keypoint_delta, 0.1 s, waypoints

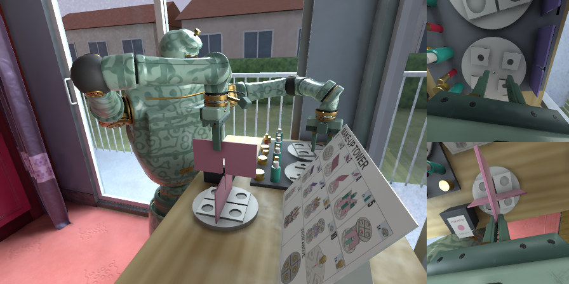R 4 253 607, 0 100 0, -32 -1 -95, 4. L 387 352 773, 0 100 0, 83 0 -55, 37. Base. Camera 469, -1 37 93, 100 4 0

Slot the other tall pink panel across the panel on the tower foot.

R499564501501500496504500505 L500499500503500497496500502 B500500500
